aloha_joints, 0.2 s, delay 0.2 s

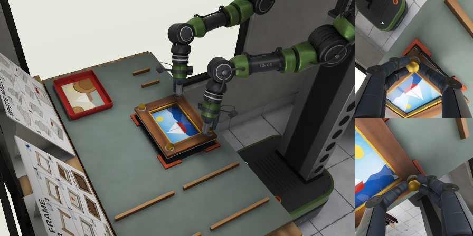R joints -4 23 64 29 -71 117, 621 -149 962, -7 -11 -99, -48 -87 13, 16, tips 0 -19 145, 12 14 146, -12 15 146. L joints -19 27 59 -28 -70 -117, 621 69 963, -12 -8 -99, 78 61 -15, 16, tips 0 17 145, 12 -16 146, -12 -17 146. Torso joints 835. Base. Camera 1182 752 1886, -37 -60 -71, -87 49 5
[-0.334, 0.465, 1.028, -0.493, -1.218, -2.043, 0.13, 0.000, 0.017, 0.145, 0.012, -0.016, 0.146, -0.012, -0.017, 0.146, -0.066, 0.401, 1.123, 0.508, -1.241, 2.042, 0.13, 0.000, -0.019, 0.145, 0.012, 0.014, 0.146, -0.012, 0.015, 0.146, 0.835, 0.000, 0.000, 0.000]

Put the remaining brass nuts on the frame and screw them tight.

[-0.296, 0.400, 1.126, -0.155, -0.965, -2.865, 0.01, 0.000, 0.010, 0.142, 0.012, -0.011, 0.144, -0.012, -0.011, 0.145, -0.110, 0.334, 1.220, 0.157, -0.981, 2.866, 0.01, 0.000, -0.010, 0.143, 0.012, 0.011, 0.146, -0.012, 0.009, 0.144, 0.835, 0.000, 0.000, 0.000]
